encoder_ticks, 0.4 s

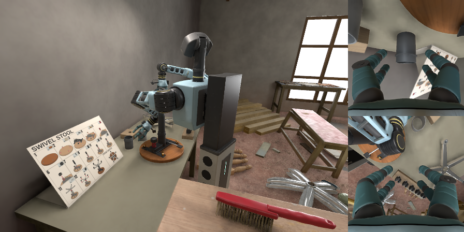R joints 102 36 -83 100 -78 102 -95, 455 -120 363, 0 0 -100, 94 -34 0, 51, tips 19 -34 131, 19 34 131, -19 34 131, -19 -34 131. L joints 82 -8 -128 66 -113 93 -123, 508 98 92, 35 68 -64, -89 46 0, 76, tips 19 46 131, 19 -46 131, -19 -46 131, -19 46 131. Torso joints 657. Base. Camera -476 783 670, 63 -70 -34, -74 -67 2
3204,2462,1102,3184,1155,3206,967,51,19,-34,131,19,34,131,-19,34,131,-19,-34,131,2987,1960,592,2803,761,3112,645,76,19,46,131,19,-46,131,-19,-46,131,-19,46,131,657,0,0,2048

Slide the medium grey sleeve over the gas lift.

3204,2462,1102,3183,1156,3206,967,51,19,-34,131,19,33,131,-19,33,131,-19,-34,131,2969,1997,573,2786,734,3069,625,76,19,46,131,19,-46,131,-19,-45,131,-19,46,131,657,0,0,2048
